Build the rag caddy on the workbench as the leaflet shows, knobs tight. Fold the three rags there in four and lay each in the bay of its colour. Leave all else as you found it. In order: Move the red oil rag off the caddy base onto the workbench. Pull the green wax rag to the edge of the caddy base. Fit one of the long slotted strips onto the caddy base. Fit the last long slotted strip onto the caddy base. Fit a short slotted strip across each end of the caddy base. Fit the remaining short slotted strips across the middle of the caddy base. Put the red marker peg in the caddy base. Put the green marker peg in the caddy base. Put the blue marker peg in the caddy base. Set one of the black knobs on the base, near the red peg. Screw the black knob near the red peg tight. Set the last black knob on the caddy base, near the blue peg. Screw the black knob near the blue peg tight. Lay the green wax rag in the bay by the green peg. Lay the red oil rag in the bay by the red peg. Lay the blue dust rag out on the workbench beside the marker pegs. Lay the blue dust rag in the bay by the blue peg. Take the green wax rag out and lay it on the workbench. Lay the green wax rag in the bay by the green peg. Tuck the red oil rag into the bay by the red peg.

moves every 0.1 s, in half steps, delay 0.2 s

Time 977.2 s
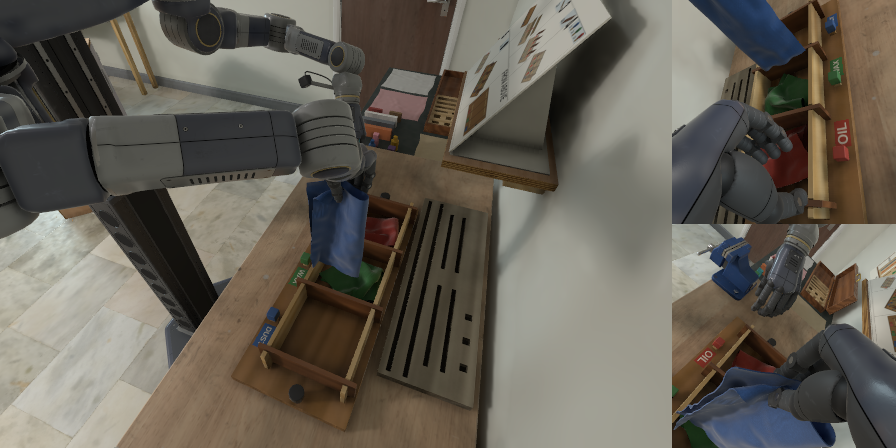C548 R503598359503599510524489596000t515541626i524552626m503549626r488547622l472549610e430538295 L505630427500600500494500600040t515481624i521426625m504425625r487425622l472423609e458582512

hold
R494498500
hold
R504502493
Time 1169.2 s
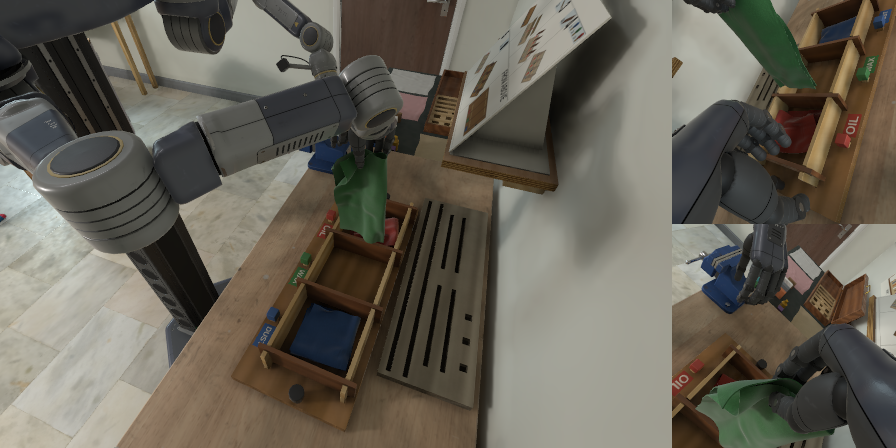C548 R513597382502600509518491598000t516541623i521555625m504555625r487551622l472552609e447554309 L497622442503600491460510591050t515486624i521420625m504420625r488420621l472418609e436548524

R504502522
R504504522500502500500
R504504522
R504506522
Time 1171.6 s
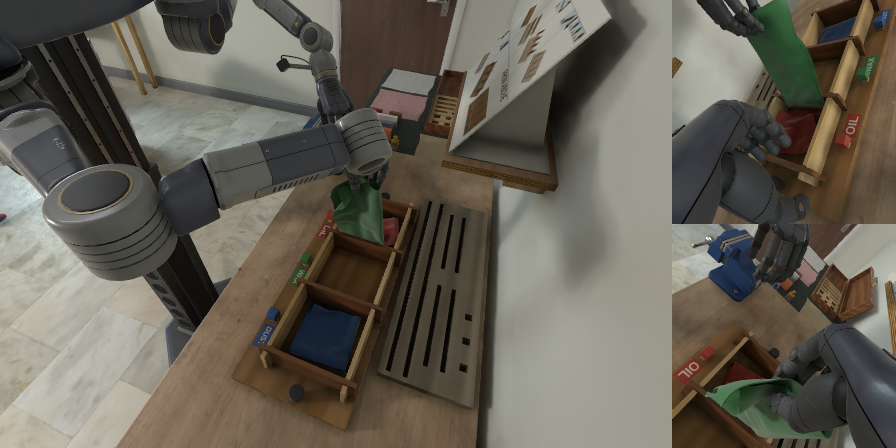C548 R511613378502600509519491598000t516541623i521555625m504555625r487551622l472552609e444562305 L497622442503600491460510591050t515486624i521420625m504420625r488420621l472418609e436548524

R490514478
R490514478503500500500
R492516479504500498500
R492518479
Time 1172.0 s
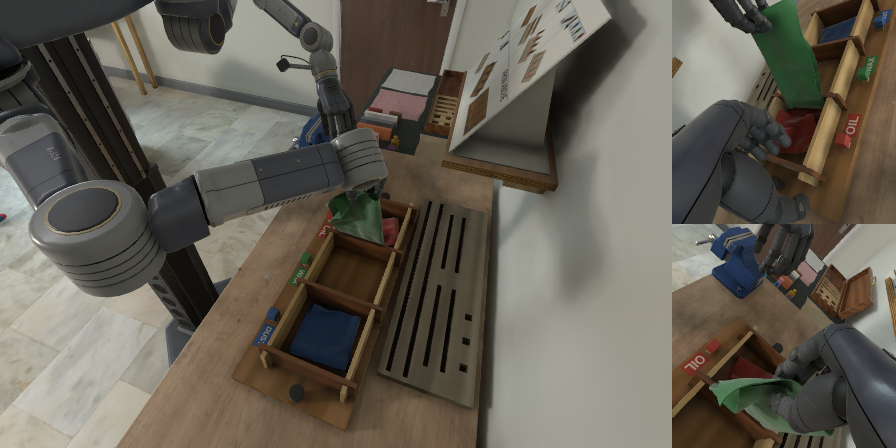C548 R510616374502599511519489598000t516541623i521555625m504555625r487551622l472552609e441565302 L497622442503600491460510591050t515486624i521420625m504420625r488420621l472418609e436548524

R490518481504500498500
R492518479
R493516481503500500500
R492516479503500500500
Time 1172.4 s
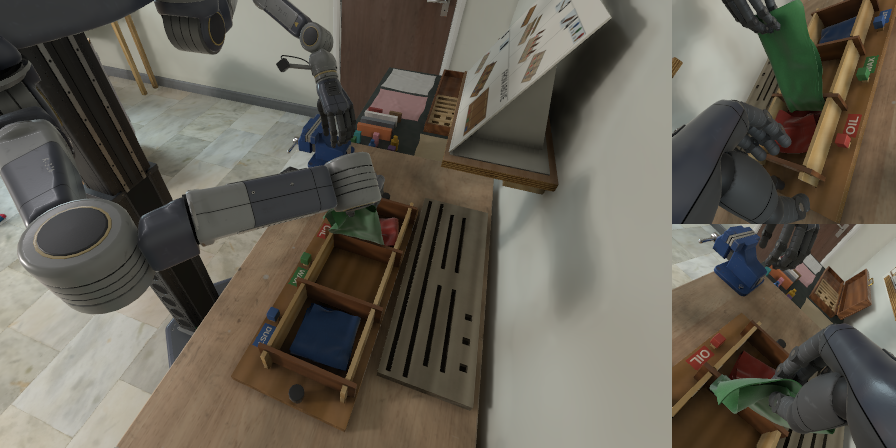C548 R509620370503599514519486597000t516541623i521555625m504555625r487551622l472552609e438569300 L497622442503600491460510591050t515486624i521420625m504420625r488420621l472418609e436548524

R490518481504500498500
R492518482504500498500
R492518482504500498500
R492518482504500498500
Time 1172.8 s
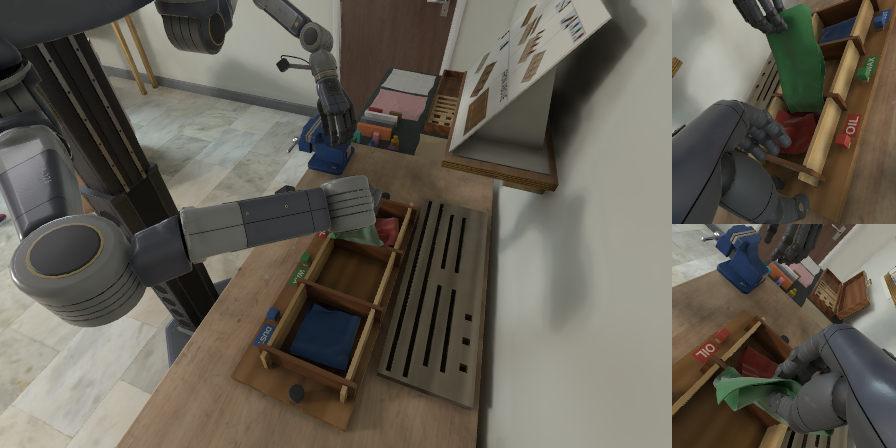C548 R508624366503599517519483597000t516541623i521555625m504555625r487551622l472552609e435572298 L497622442503600491460510591050t515486624i521420625m504420625r488420621l472418609e436548524

R492520482504500498500
R493520483
R493520483503500500500
R492520482506500500500
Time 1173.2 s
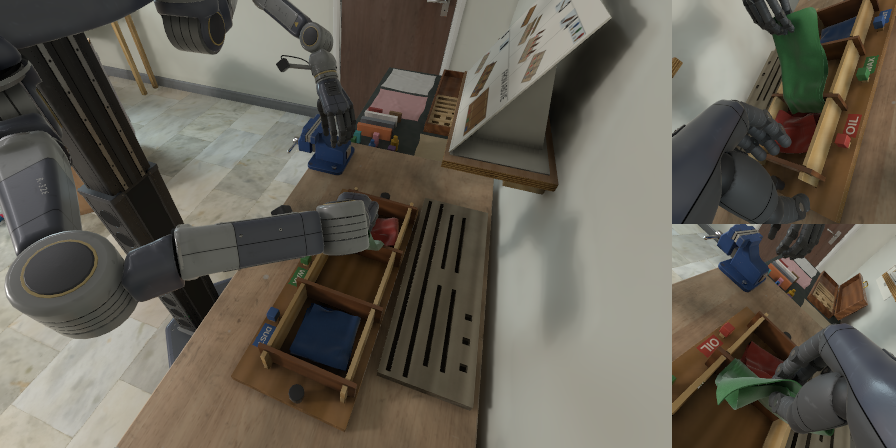C548 R507629362504598519519480596000t516541623i521555625m504555625r487551622l472552609e433576296 L497622442503600491460510591050t515486624i521420625m504420625r488420621l472418609e436548524

R492520482506500500500
R493518483504500498500
R492520485504500498500
R494520486
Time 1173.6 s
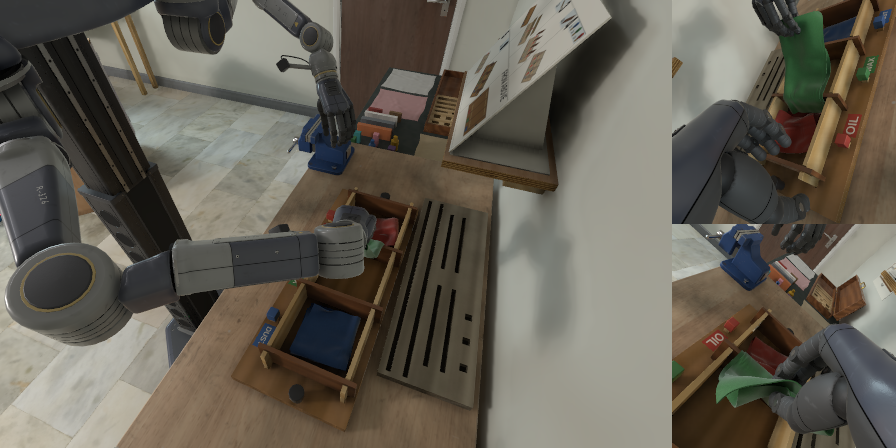C548 R506633358505597523518476595000t516541623i521555625m504555625r487551622l472552609e430580295 L497622442503600491460510591050t515486624i521420625m504420625r488420621l472418609e436548524

R494522486503500500500
R495522485504500498500
R494522486504500498500
R494522486503500500500
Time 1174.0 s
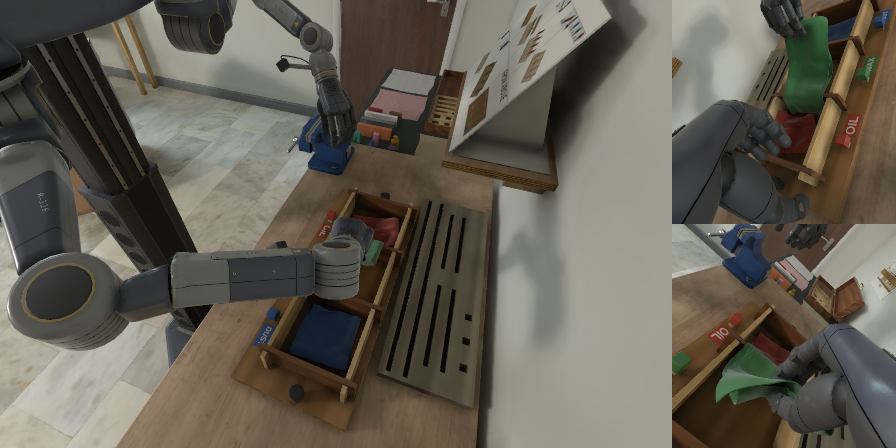C548 R505638356505596526518473595000t516541623i521555625m504555625r487551622l472552609e428584295 L497622442503600491460510591050t515486624i521420625m504420625r488420621l472418609e436548524

R492520485503500500500
R492518482503500500500
R493516481504500498500
R492514479
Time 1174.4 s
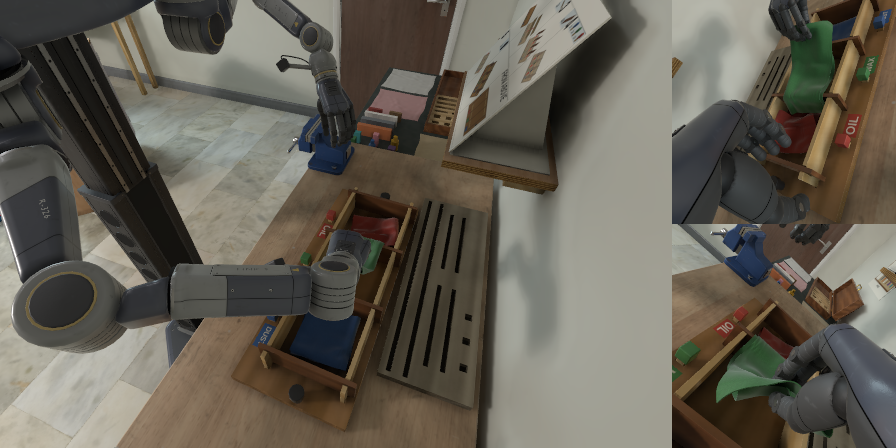C548 R504643352506596528518471594000t516541623i521555625m504555625r487551622l472552609e427587296 L497622442503600491460510591050t515486624i521420625m504420625r488420621l472418609e436548524

R492512476
R493508481
R495504488501500501500
R497502495
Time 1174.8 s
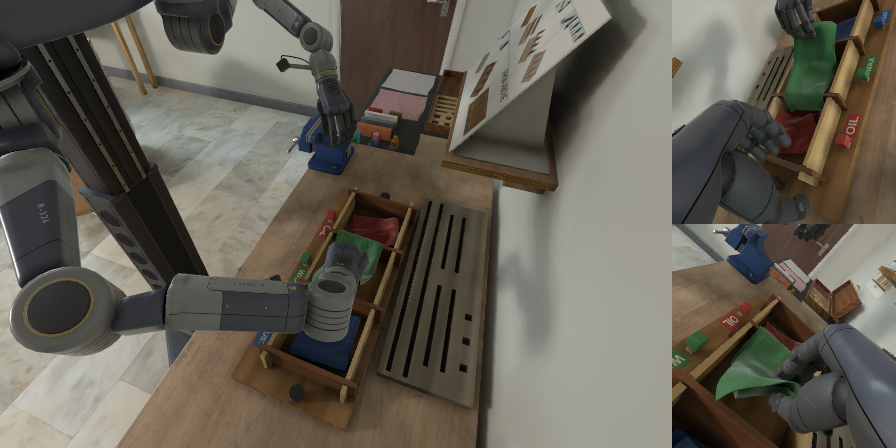C548 R503646348506595530518470594000t516541623i521555625m504555625r487551622l472552609e425589295 L497622442503600491460510591050t515486624i521420625m504420625r488420621l472418609e436548524

hold
hold
hold
hold
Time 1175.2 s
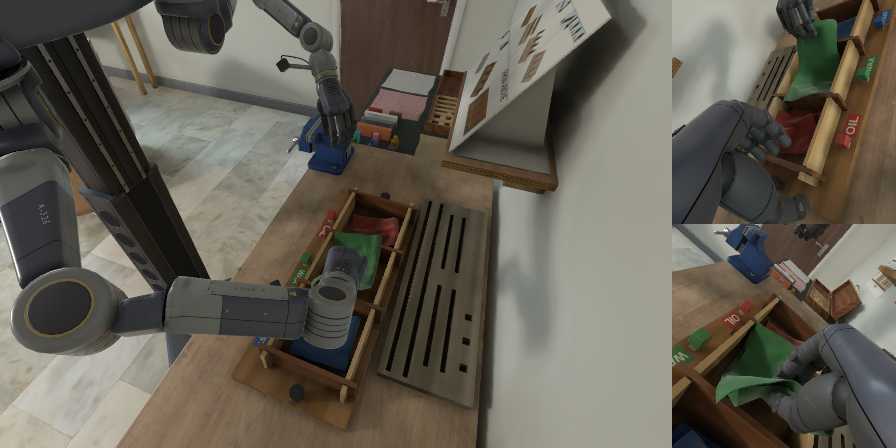C548 R503646347505595530518469593000t516541623i521555625m504555625r487551622l472552609e425589296 L497622442503600491460510591050t515486624i521420625m504420625r488420621l472418609e436548524

hold
hold
hold
hold
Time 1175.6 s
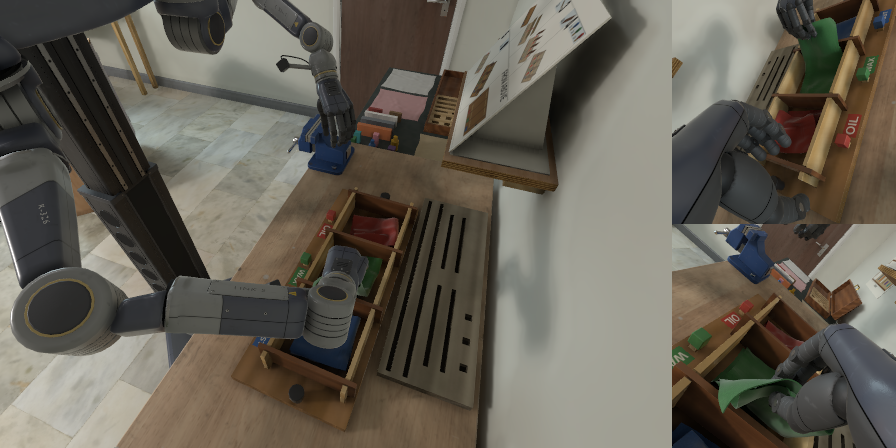C548 R503646347506595530518469593000t516541623i521555625m504555625r487551622l472552609e425589296 L497622442503600491460510591050t515486624i521420625m504420625r488420621l472418609e436548524

R495498493497500500500
R492498488493502499500
R492498485492502500500
R492498485490502502500
R492496485490502502500
R492498485490502502500
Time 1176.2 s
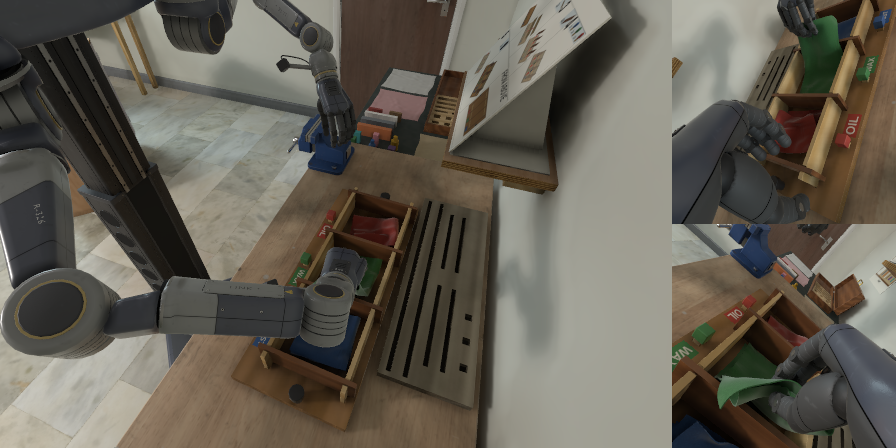C548 R502646345505597525519474595000t516541623i521555625m504555625r487551622l472552609e424587294 L497622442503600491460510591050t515486624i521420625m504420625r488420621l472418609e436548524

R492498485493504502500
R494498486493502502500
R495498490
R497498497497500500500
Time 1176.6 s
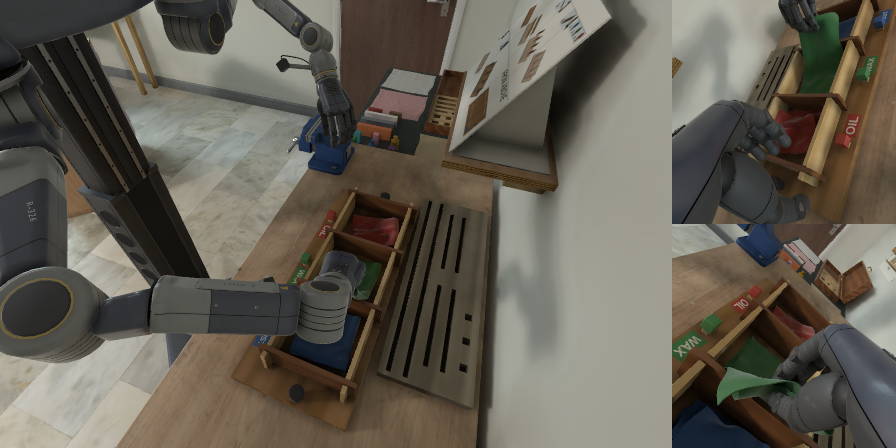C548 R501646342505598519522480596000t516541623i521555625m504555625r487551622l472552609e423585292 L497622442503600491460510591050t515486624i521420625m504420625r488420621l472418609e436548524

hold
hold
R499500504
R499502510497502500500
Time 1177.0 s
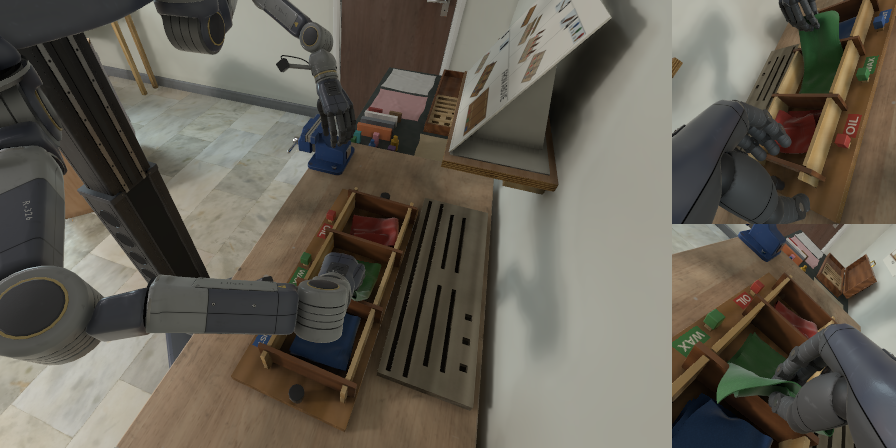C548 R501646340504599517522483596000t516541623i521555625m504555625r487551622l472552609e423584292 L497622442503600491460510591050t515486624i521420625m504420625r488420621l472418609e436548524

R502504515494504500500
R505506518493504502500
R505506518493502502500
R505506518493502502500
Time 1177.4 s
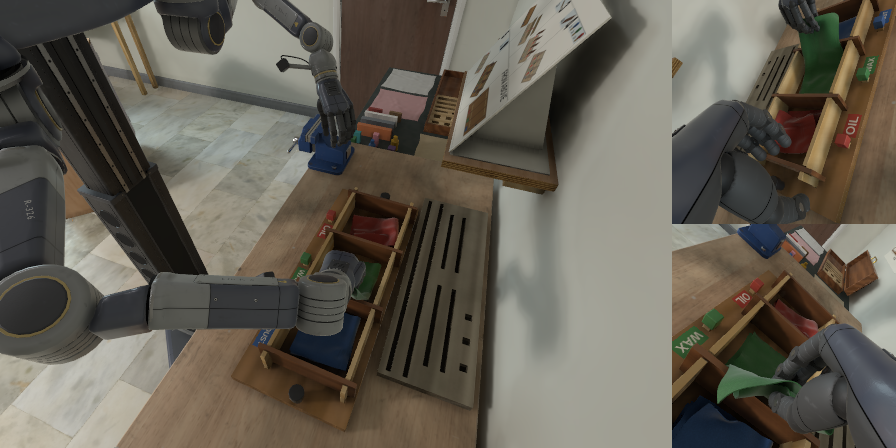C548 R502647343504599514524486596000t516541623i521555625m504555625r487551622l472552609e424583292 L497622442503600491460510591050t515486624i521420625m504420625r488420621l472418609e436548524

R505506518492502500500
R505506518490502502500
R507504519490502502500
R505504518487500502500
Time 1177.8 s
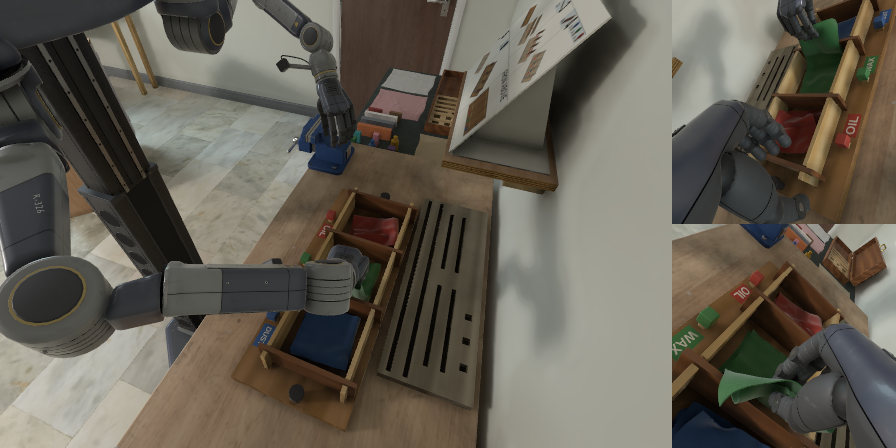C548 R503649346502600508525492596000t516541623i521555625m504555625r487551622l472552609e428581294 L497622442503600491460510591050t515486624i521420625m504420625r488420621l472418609e436548524

R504506520487500502500
R505506518489500503500
R505506518489500503500
R507506519490500502500
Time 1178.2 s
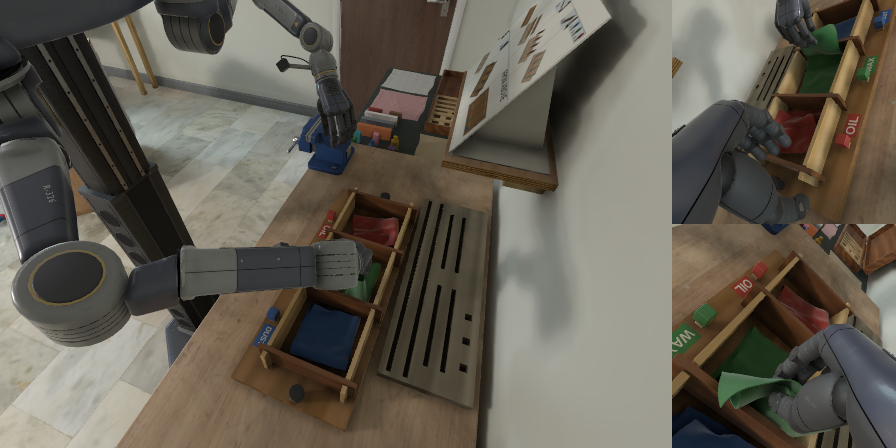C548 R505650351500600499526501597000t516541623i521555625m504555625r487551622l472552609e433578297 L497622442503600491460510591050t515486624i521420625m504420625r488420621l472418609e436548524

R505506518489500501500
R504506517489500501500
R505506518490500502500
R507508517492500503500
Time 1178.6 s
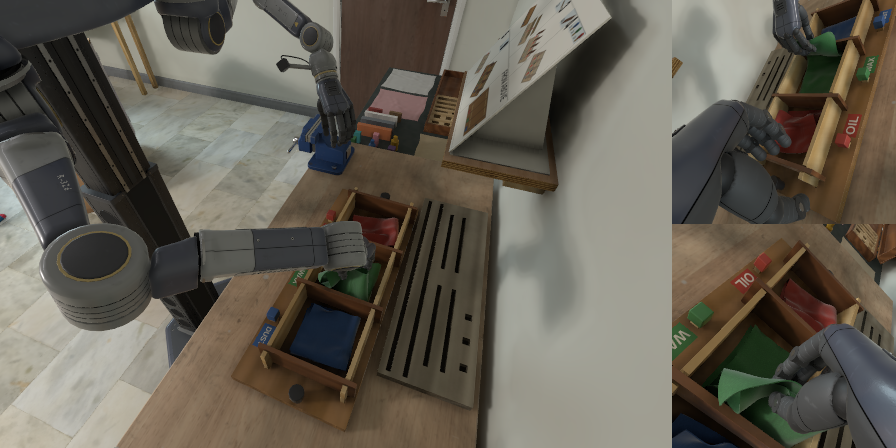C548 R507652354498600490526510596000t516541623i521555625m504555625r487551622l472552609e438575301 L497622442503600491460510591050t515486624i521420625m504420625r488420621l472418609e436548524

R505510515492500503500
R504510517490500502500
R505508518492500500500
R504508517492500500500
